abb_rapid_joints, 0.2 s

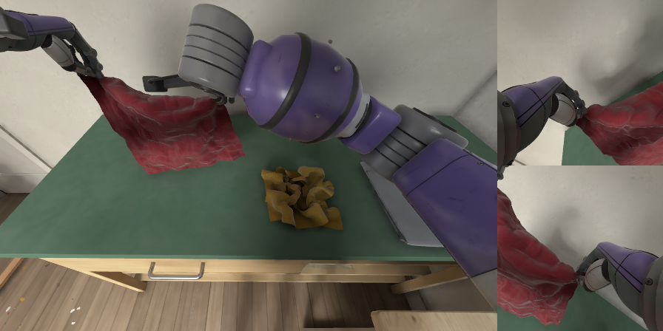R joints 100 12 -66 109 23 -100 68, 549 66 384, 34 3 -94, 93 9 34, 0, tips 13 50 121, 22 57 125, 4 54 124, -12 50 121. L joints 71 52 -8 115 48 -89 24, 556 322 440, 34 0 -94, -94 1 -34, 0, tips 15 -53 119, 24 -53 124, 5 -58 125, -13 -53 122. Torso joints 434. Base. Head 0 49. Camera 164 0 606, 66 0 -75, 0 -100 0
T_ROB_R: MoveAbsJ [100.2,11.8,-66.2,108.8,23.0,-100.1,67.7], vmax, fine, tool0;
T_ROB_R: g_MoveTo 0.0;
T_ROB_R: Set_thumb [13.1,49.7,120.5];
T_ROB_R: Set_index [21.6,56.6,125.3];
T_ROB_R: Set_middle [4.2,53.5,124.0];
T_ROB_R: Set_ring [-12.4,50.4,121.5];
T_ROB_L: MoveAbsJ [71.3,52.0,-7.9,115.0,47.8,-89.0,24.0], vmax, fine, tool0;
T_ROB_L: g_MoveTo 0.0;
T_ROB_L: Set_thumb [14.8,-53.0,118.6];
T_ROB_L: Set_index [23.7,-52.9,123.7];
T_ROB_L: Set_middle [4.5,-57.6,124.5];
T_ROB_L: Set_ring [-12.8,-52.7,121.8];
Set_torso [433.8];
Set_base [0.0,0.0,0.0];
Set_head [0.0,48.8];

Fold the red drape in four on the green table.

T_ROB_R: MoveAbsJ [99.3,11.9,-67.4,106.1,21.8,-96.7,67.7], vmax, fine, tool0;
T_ROB_R: Set_thumb [18.6,69.4,109.9];
T_ROB_R: Set_index [19.6,38.3,117.1];
T_ROB_R: Set_middle [4.2,48.1,121.1];
T_ROB_R: Set_ring [-12.4,50.8,121.5];
T_ROB_L: MoveAbsJ [72.5,50.6,-9.6,112.2,46.2,-87.3,22.7], vmax, fine, tool0;
T_ROB_L: Set_thumb [18.5,-67.3,110.5];
T_ROB_L: Set_index [20.1,-40.4,118.4];
T_ROB_L: Set_middle [5.0,-49.1,120.6];
